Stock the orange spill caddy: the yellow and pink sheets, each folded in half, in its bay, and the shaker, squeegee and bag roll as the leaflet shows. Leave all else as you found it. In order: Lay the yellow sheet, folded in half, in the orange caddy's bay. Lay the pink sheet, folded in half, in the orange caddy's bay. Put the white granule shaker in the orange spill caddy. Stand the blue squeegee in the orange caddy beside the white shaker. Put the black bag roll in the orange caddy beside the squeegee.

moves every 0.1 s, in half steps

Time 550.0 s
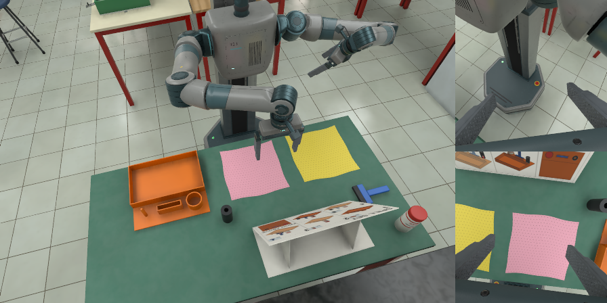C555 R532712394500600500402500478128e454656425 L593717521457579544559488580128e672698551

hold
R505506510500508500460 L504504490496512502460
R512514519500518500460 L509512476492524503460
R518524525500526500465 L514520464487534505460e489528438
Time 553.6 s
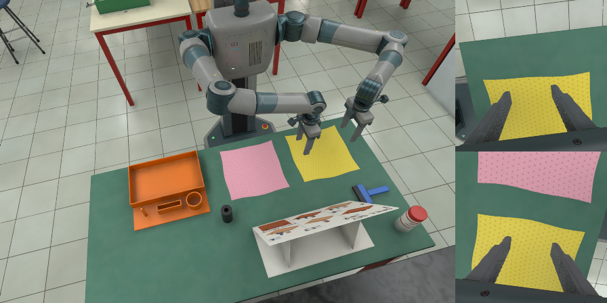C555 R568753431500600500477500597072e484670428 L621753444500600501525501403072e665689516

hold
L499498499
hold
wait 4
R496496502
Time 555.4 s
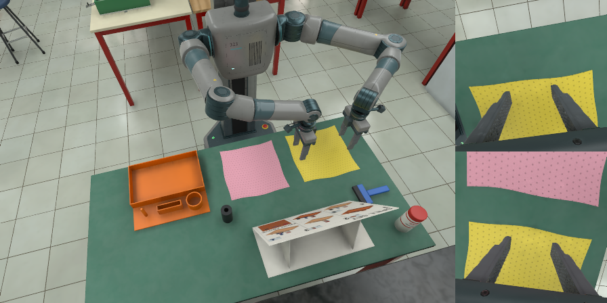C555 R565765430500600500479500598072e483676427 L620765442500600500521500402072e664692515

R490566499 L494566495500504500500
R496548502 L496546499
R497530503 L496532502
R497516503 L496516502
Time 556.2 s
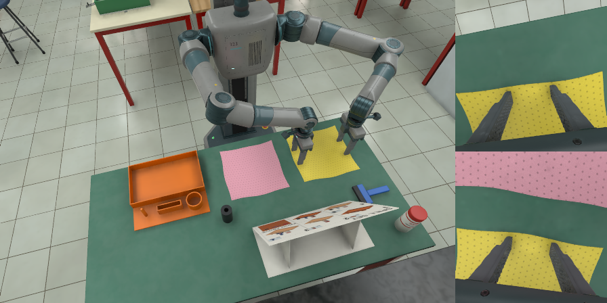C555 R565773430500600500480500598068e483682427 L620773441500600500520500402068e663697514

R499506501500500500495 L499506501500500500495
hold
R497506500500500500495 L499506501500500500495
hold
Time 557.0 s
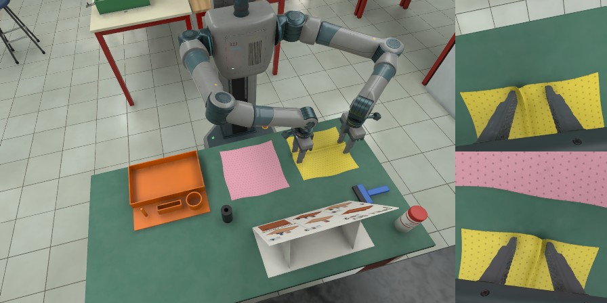C555 R565773430500600500480500598051e483683427 L620773441500600500520500402052e663697514

R497506500500500500495 L499506501500500500495
hold
R496506502500500500495 L499506501500500500495
hold
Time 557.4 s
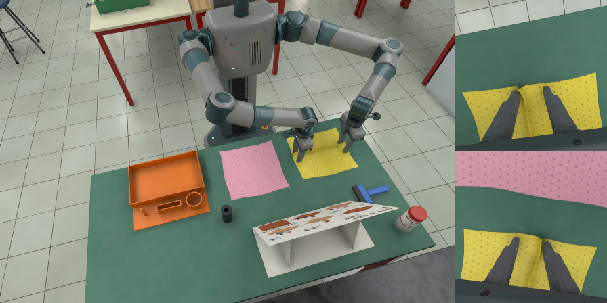C555 R565773430501600500480500598043e483683427 L620773441500600500520500402044e663697514

R497506500500500500495 L499506501500500500495
hold
R497506500500500500495 L499506501500500500495
hold
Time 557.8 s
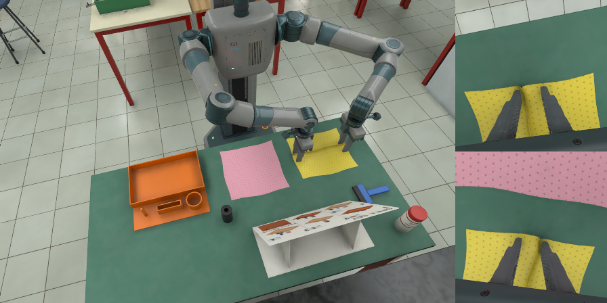C555 R565773430501600500480500598035e483683427 L620773441500600500520500402036e663697514

R497506503500500500495 L499506501500500500495
hold
R497506503500500500495 L499506501500500500495
hold
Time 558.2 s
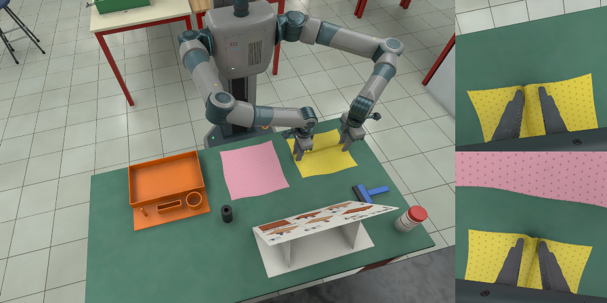C555 R565773430501600500480500598026e483683427 L620773441500600500520500402028e663697514

R497506500500500500495 L499506501500500500495
hold
R497506500500500500495 L499506501500500500495
hold
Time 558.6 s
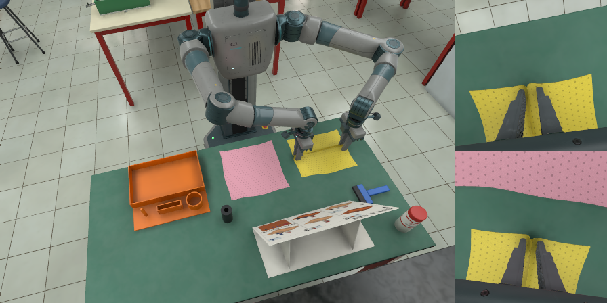C555 R565773430501600500480500598018e483683427 L620773441500600500520500402020e663697514

R496506502500498500495 L499506501500500500495
hold
R496506504501500501496 L499506501500500500495
hold
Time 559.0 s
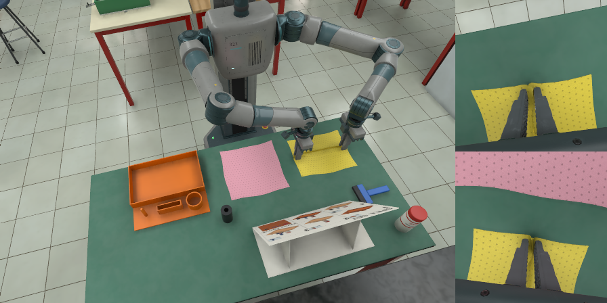C555 R565773430501600500480501598011e482682427 L620773441500600500520500402012e664697514

R496506504501500501497 L499506501500500500497
hold
R496506502501500501497 L500506503500500500497
hold
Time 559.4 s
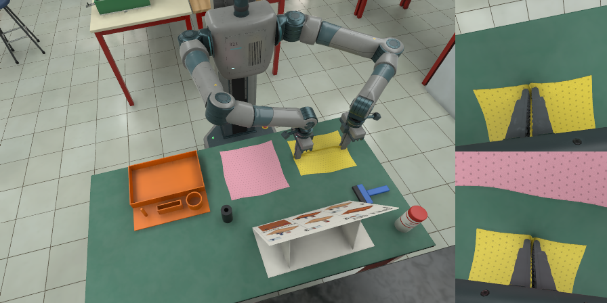C555 R565773430501600500480500598004e483683427 L620773441500600500520500402005e664697514

L500506503501500499497
hold
hold
R496506502499500501505
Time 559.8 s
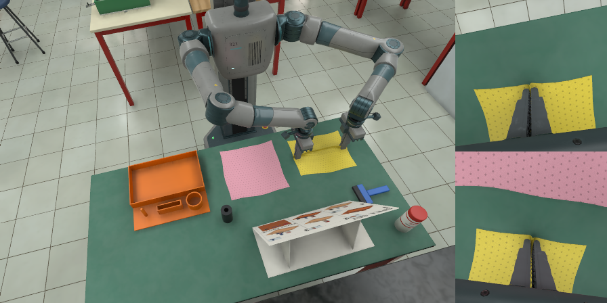C555 R565773430501600500480500598004e483683427 L620773441500600500520500402003e663697513

L499506501500500500500
L500506503500500500505
hold
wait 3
R496484502500500500490 L499484501500500500490
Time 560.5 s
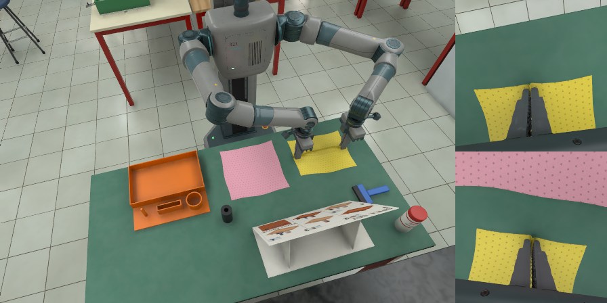C555 R565773430501600500480500598004e483682427 L620773441500600500520500402003e664697514

R496460502 L499460501
R496426502e499452501 L500426500
R497400503 L497400503
R494388503 L497388503
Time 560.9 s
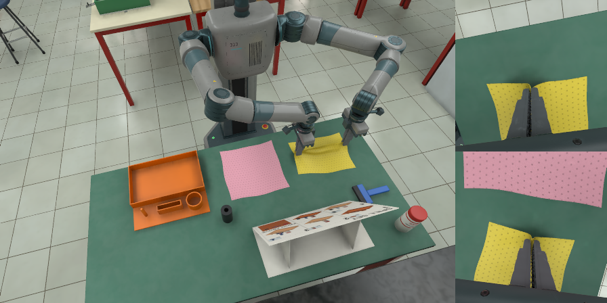C555 R565763430501600500480501598003e482675427 L620763441500600499520499402003e664693514

R490390502 L493388502
R477394495 L477392495
R458400489 L458400489
R431416481501498501500 L431418481
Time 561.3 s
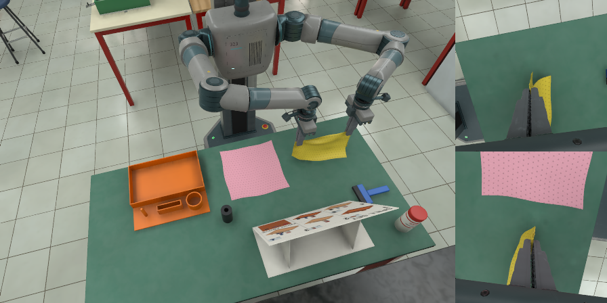C555 R562744429501600499480501598003e477664427 L617744440500600499520499402003e663685511

R408438473 L407438475e458464421
R389464467 L390460470
R381478465 L381478467501498499500
R378486465e385490493 L377488466
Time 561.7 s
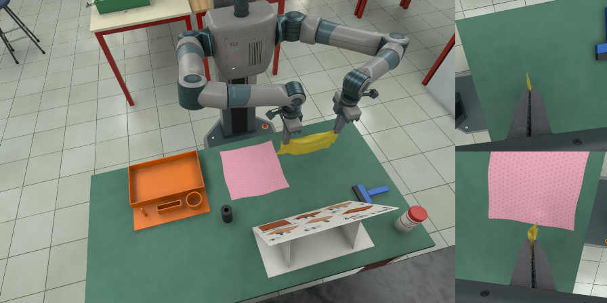C555 R544735423501600500479500598003e459659425 L599735435500600500521500402003e655680497

R377490466 L377490466
R377490466 L377490466
R375490465 L377490466499500501500
R377490463 L377490466
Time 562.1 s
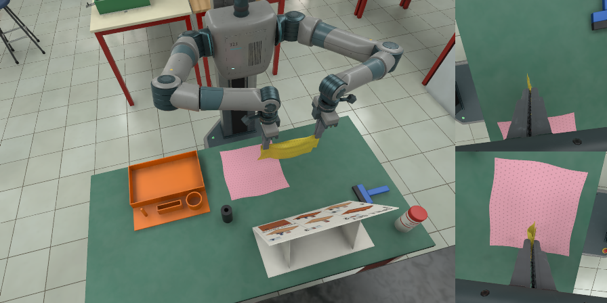C555 R526734418501600500479500598003e438658425 L580734429501600501521500402003e642679481

R377490463 L377488466
R378490465500498500500e393506522 L377488466
R378490465e397504527 L377490466
R378490465 L379490466
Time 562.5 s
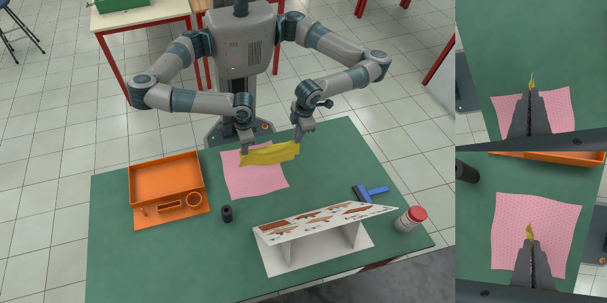C555 R501732410501600500478500598003e417659429 L556732422501600501521500402003e626677467

R378490465 L379490466499498501500
R378490465 L379490466
R379490466 L378490467
R379490466500498503500e420510541 L378490467
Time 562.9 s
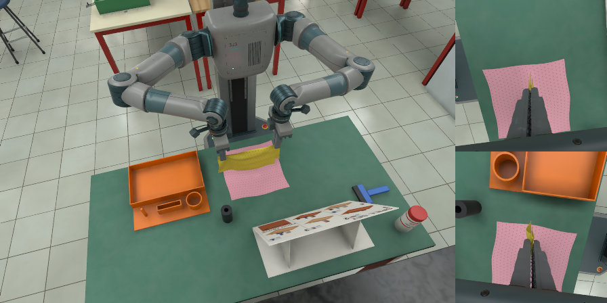C555 R479731403501600500478500598003e400662436 L534731415500600501522501403003e607675457

R381488465 L379490466
R381488465 L382490466
R384490467 L387490467
R401492472 L402490473
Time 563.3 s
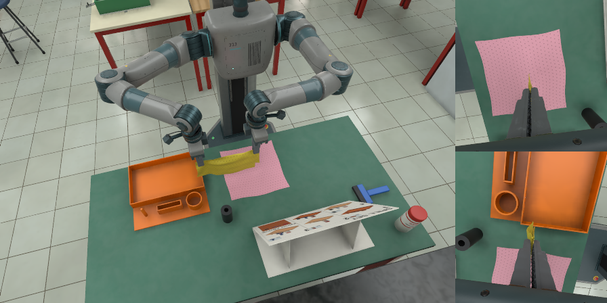C555 R458729397501600501477500597003e386664443 L513729409500600501522501403003e586673450

R424492479 L424492479
R458494489 L458494489
R484496496
L500498500
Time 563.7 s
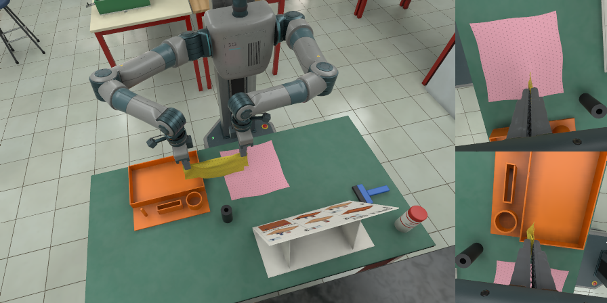C555 R447729394501600501477500597003e381665447 L502728406500600500522500403003e575672449

hold
hold
hold
hold
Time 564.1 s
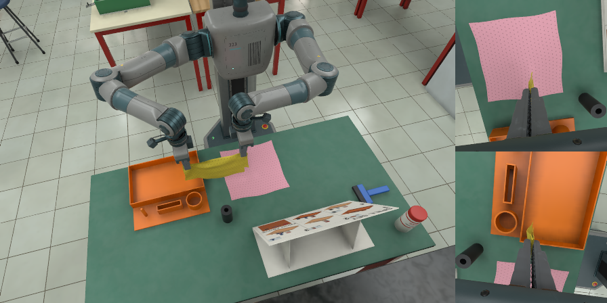C555 R447729393500600500477500597003e381665447 L502729406500600500522500403003e575672449

R504498504 L504498504
hold
R504496504
L503498503
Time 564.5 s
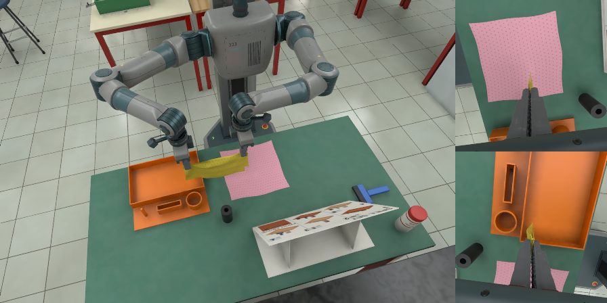C555 R448729394500600500477500597003e382665447 L503729406500600500522500403003e576672449

hold
hold
hold
B500494500
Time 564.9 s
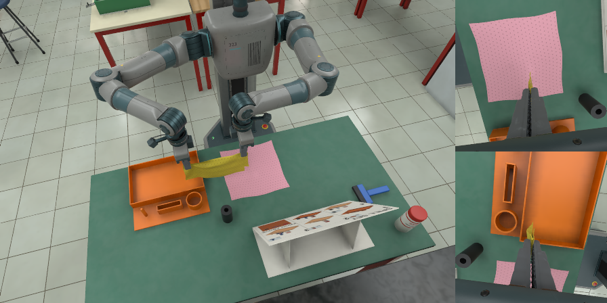C555 R448729394500600500477500597003e382665447 L503729406500600500522500403003e576672449

B499484500
B497471501
B496460501
B496451501
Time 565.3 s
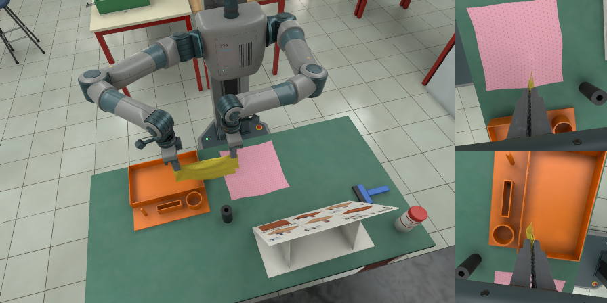C555 R435728392500600500477500597003e371665445 L490728404500600500523500403003e565672448

B496445500
L501498501501498499500 B495441501
B495440501
B496442501
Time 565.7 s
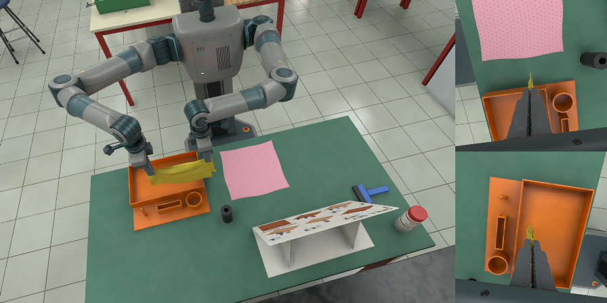C555 R413729388500600501477500597003e346665441 L467729401500600501523500403003e540672444

B496447501
B496455500
B497464500
B498475500
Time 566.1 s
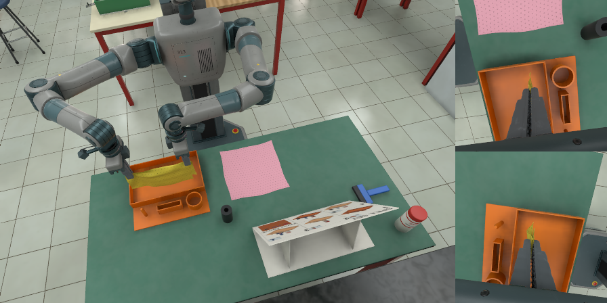C555 R393729385501600501477500597003e327665438 L447728398501600501524500403003e520672441

L506498503 B499488500
hold
hold
R503498503
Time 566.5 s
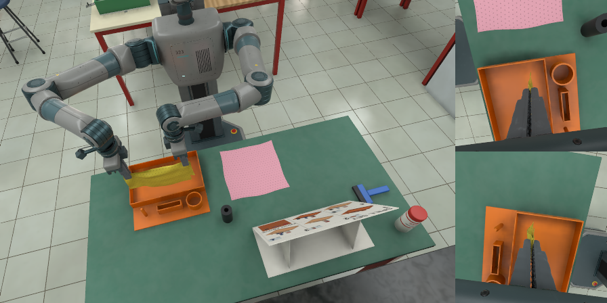C555 R391728385500600500477500597003e324665437 L446728397500600500524500403003e518672441

hold
hold
hold
hold
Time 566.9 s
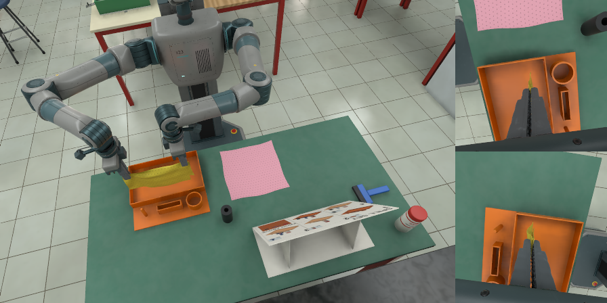C555 R390729385500600500477500597003e323665438 L444729397501600501524500403003e517672441

hold
hold
R500498503 L500498503
hold
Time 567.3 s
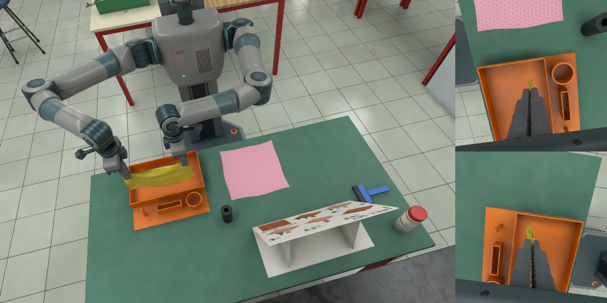C555 R390729385500600500477500597003e323665437 L445728397500600501524500403003e517672441

hold
hold
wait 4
R507518495 L506520497
R509542490 L510542492
